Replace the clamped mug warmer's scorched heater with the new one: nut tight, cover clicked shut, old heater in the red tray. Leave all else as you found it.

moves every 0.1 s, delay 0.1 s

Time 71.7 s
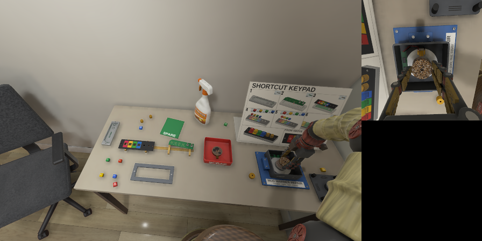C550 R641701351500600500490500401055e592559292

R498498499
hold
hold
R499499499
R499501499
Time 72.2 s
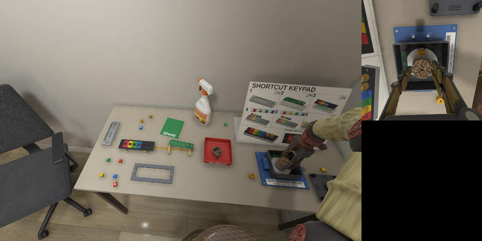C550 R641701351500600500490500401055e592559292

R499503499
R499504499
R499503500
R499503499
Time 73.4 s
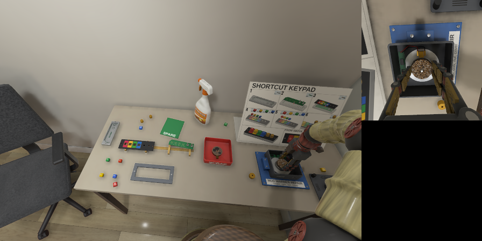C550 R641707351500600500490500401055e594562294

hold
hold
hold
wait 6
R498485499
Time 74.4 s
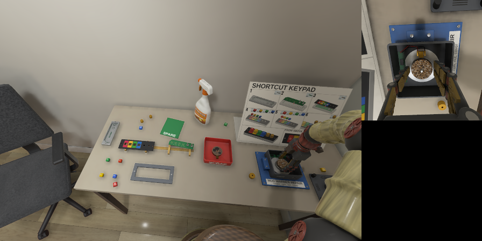C550 R641707351500600500490500401066e594562294

R498472499
R494464498
R487467495500500500477
R472478491
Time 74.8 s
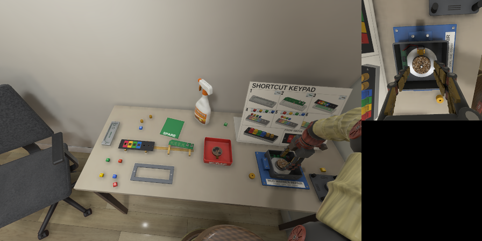C550 R640698350500600500490500401066e591557290

R456490486
R445497482
R441498481
R441502480
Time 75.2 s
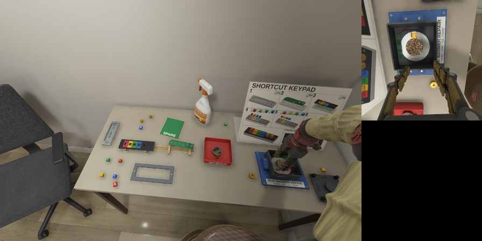C550 R624692346501600500490500401064e580550283

R445507482
R458521486500500501500
R473532491
R487534495
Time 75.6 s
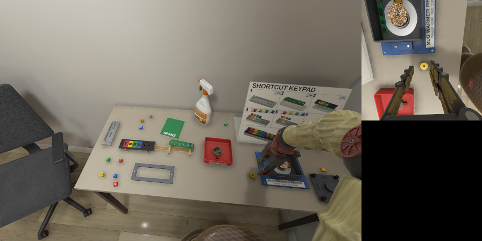C549 R603695340501600500490500401043e571546280

R496527498
R500514499
hold
hold
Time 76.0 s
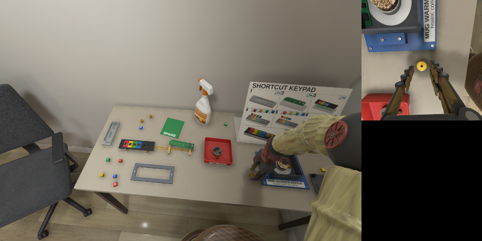C550 R598709338500600500490500401043e572552285

hold
hold
hold
R501499500
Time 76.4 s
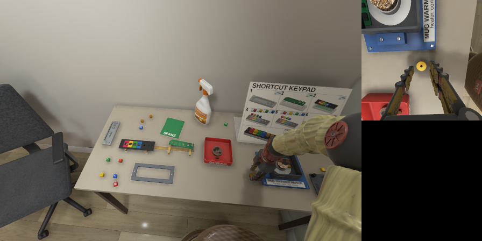C550 R598708338500600500489500401043e572551286

R502499500
hold
R500499499
hold
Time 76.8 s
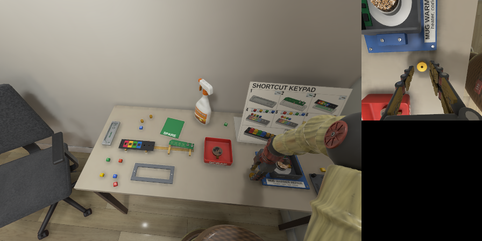C550 R598709338500600500489500401043e573552286

hold
R500505499
R500512499500500500473
R500513499
R500509500
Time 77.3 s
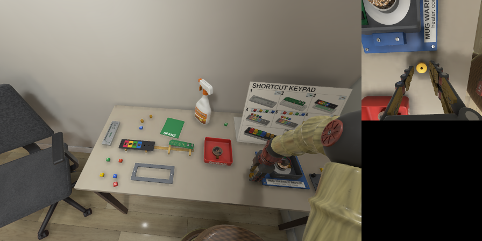C550 R598712338500600500489500401043e574553288

R500504499
hold
hold
hold
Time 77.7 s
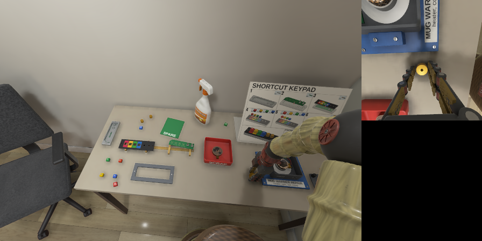C550 R598714338500600500490500401031e574555289

hold
hold
R500488500500499500500
R502475500500496500500
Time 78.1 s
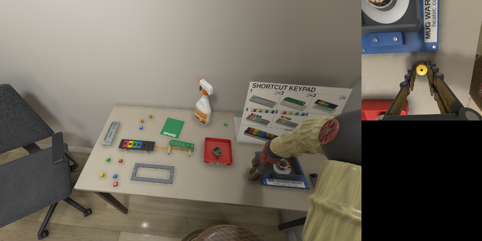C550 R598714338500600500490500401027e574555289

R507461501500489500500
R515454503500482500500
R528459508500478500500
R541471512499476500500
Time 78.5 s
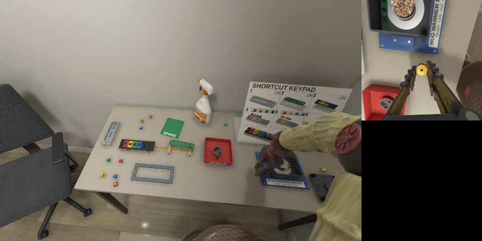C550 R602700339500600500505500400026e572548281

R551485515499477500500
R555494517500480499500
R555498516500481499500
R552498514501482499500
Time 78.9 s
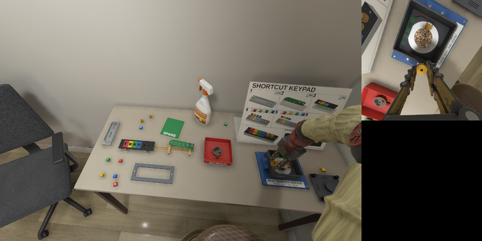C550 R624693346499600500540500408026e579549283

R541504511501483499500
R529511508501486498500
R515517504500490498500
R504517501500494499500
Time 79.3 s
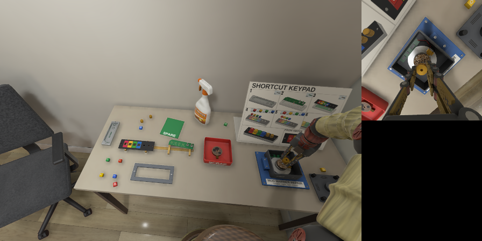C550 R640696350499600500560500420026e590556289

R499511500501497499500
hold
hold
hold
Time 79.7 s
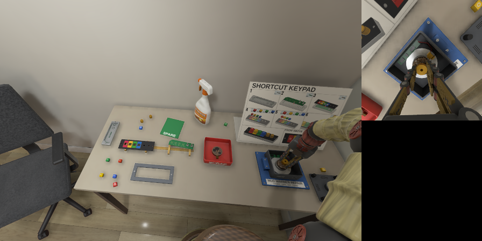C550 R641700351500600500564500423026e592559291

hold
hold
hold
R498498499
hold
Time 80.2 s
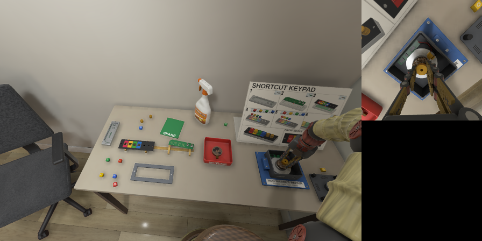C550 R641700351500600500563500423026e592559291

hold
hold
R499500499
R499502499
R499503499
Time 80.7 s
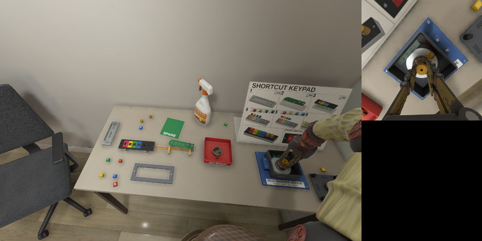C550 R641700351500600500563500423026e592559291

R498503499
R498501498
hold
hold
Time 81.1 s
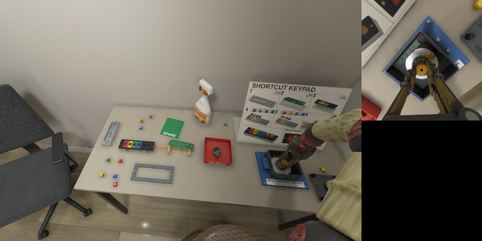C550 R641702351500600501563501423026e592559292

R499500499
R499502499
R499498499
hold
hold
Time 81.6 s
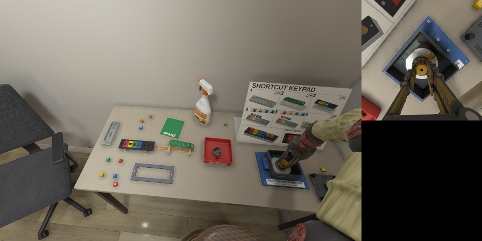C550 R641702351500600501563500423026e593560292

hold
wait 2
R498498499499516500500
R498498499500534500500
R498498499500547500500
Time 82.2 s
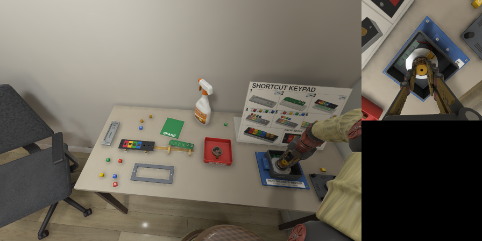C550 R641702350500600500556500417026e592559292

R498498499500555501500
R498498499500559501500
R498498499500560501500
R498498500500560501500
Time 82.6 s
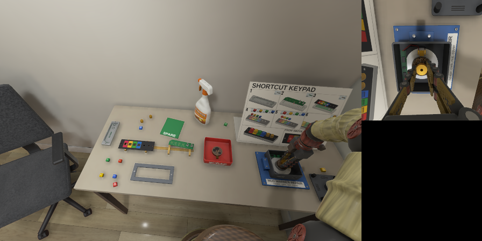C550 R641702350501600500482500402026e592559292

R499498500501560501500
R499498500501560501500
R499498500501561501500
R499498499502561501500
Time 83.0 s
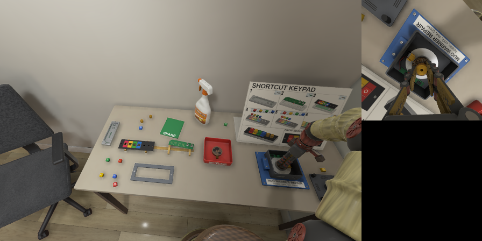C550 R641702351501600499412500452026e592560292

R499498499502560501500
R499498499501560500500
R499498499501560500500
R499498499501560500500
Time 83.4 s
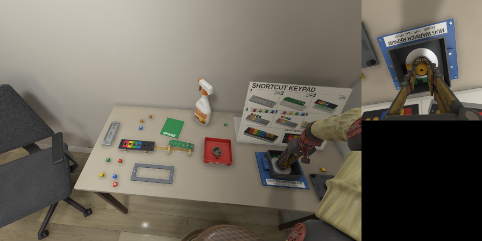C550 R641703351500600499408501539026e592560292

R499498499501560500500
R499499499501560500500
R499499499501560500500
R499499499501561500500
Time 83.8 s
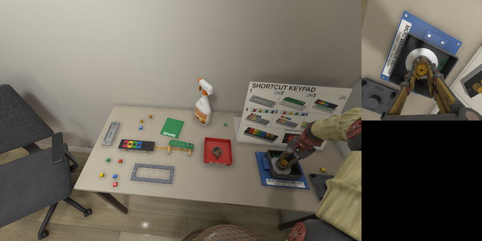C550 R641703351500600499472501596026e593560293

R499499499501561500500
R499499499501560499500
R499499499501560499500
R499499499501560499500
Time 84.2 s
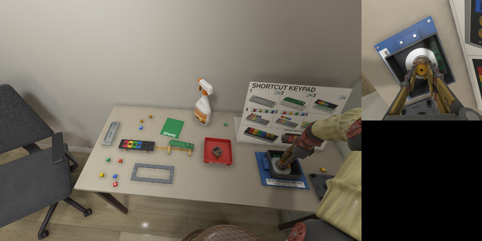C550 R641703351499600499557501582026e593560293

R499499499501560499500
R499499499501560499500
R498499499501558499510
R498499499501549499500
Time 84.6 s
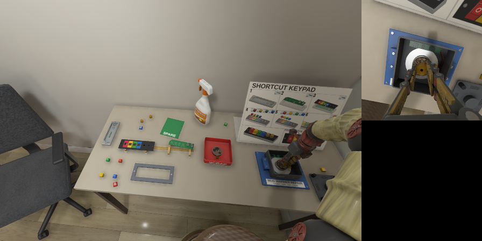C550 R641703351499600499598501518026e593560293

R498499499501534499500
R499499499501504499500
R499499499501475499500
R499497499500455499500
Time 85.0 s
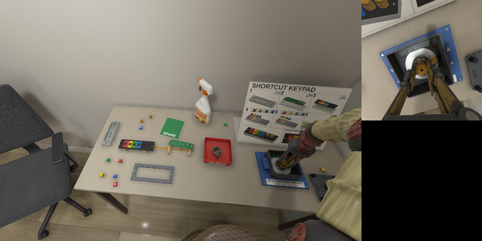C550 R641703350499600500591500458028e593560292

R499497499500444499500
R499498500500440499500
R499498500500440499500
R499498500500440500500
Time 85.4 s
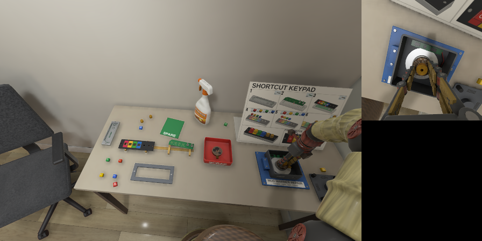C550 R641703350500600500597500526037e593560292

R499498499500440500500
R499498499500440499500
R499498499500440499500
R499498499499440499500
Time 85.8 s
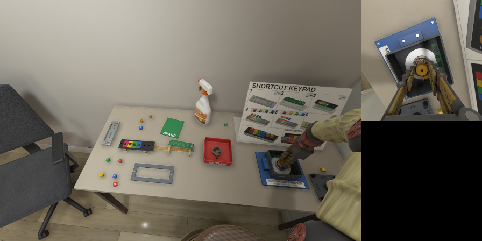C550 R641703351500600500530500595037e593560292

R499498499499440499500
R499498500500440499500
R499498500500440500500
R499498499500440500500
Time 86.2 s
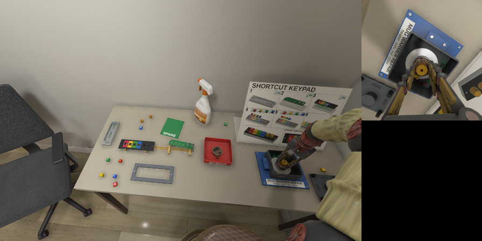C550 R641703351500600500444500583037e592560292

R499498499500440499500
R499498499500440499500
R499498499499441499479
R499498499500450499500
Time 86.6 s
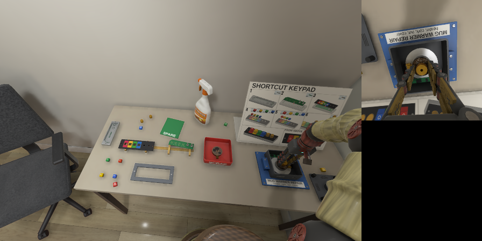C550 R641703351500600500402500520037e593560292

R499499499500463500500
R499498499500480500500
hold
hold
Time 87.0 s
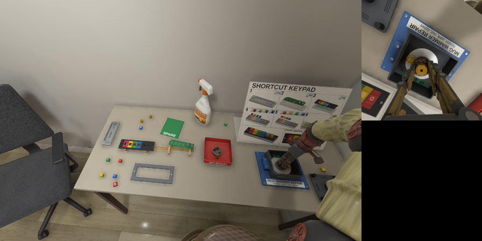C550 R641703351500600500411500455034e593560292

hold
hold
hold
hold
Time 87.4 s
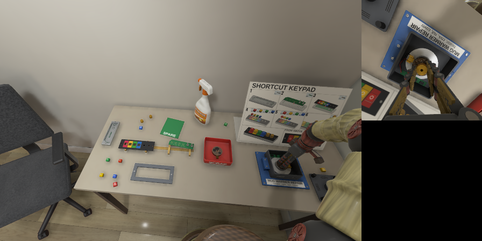C550 R641702351500600500411500454027e593560292

hold
hold
R498498499
hold
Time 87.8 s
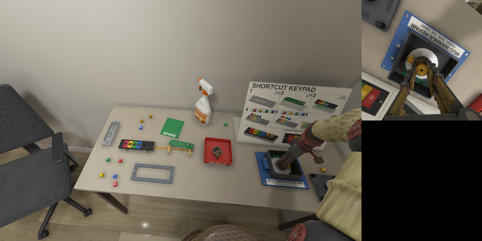C550 R641703351500600500411500454027e593560292

R498498498500499500500
hold
R498498498500503500500
R498498498500517500500
R498498499500532500500
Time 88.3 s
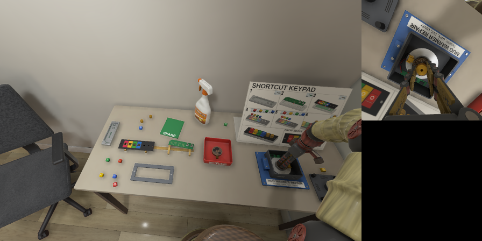C550 R641703350500600500409500458027e592560292

R498498499500546500500
R499498499500556501500
R499498499501560501500
R498498499501561500500
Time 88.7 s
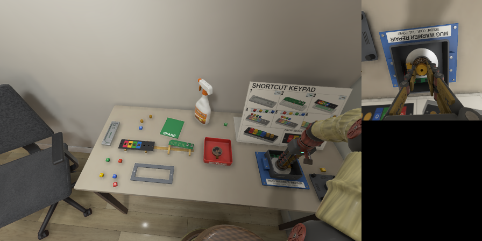C550 R641703350500600500404500528027e592560292

R499499499500560501500
R499499499500560501500
R499499499501560501500
R499499499501560501500
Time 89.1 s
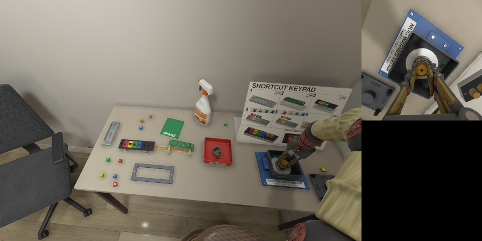C550 R641703351500600499461501592027e593560292

R499499499501560501500
R499499499501561500500
R499499499502561500500
R499499499502560500500
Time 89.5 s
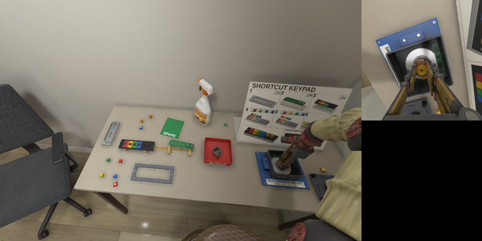C550 R641703351500600499538501593027e593560292

R499499498501560500500
R499499498501560500500
R499499498501560500500
R499499498501558500510
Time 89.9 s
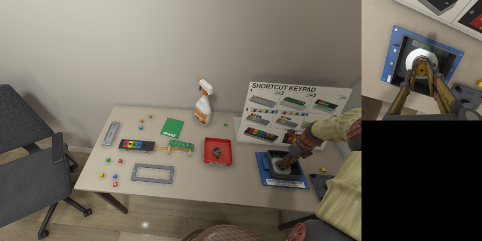C550 R641703350500600499598501518027e593560292

R499499498501549500500
R499499498501535500500
R499499498500505499500
R499499498500475499500
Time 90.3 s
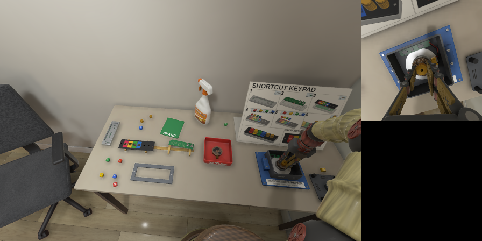C550 R641703351500600500591500458027e593560292

R499499499500454500500
R499498500500444500500
R499498500500441499500
R499498499500440499500
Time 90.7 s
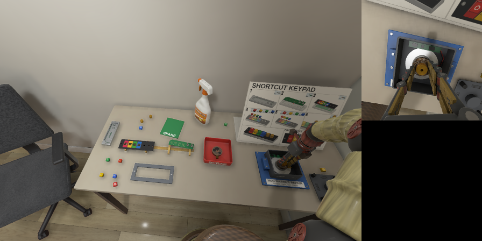C550 R641703351500600500599500515037e593560292

R499498499500440499500
R499498499500440500500
R499498499500440500500
R499498499500440499500
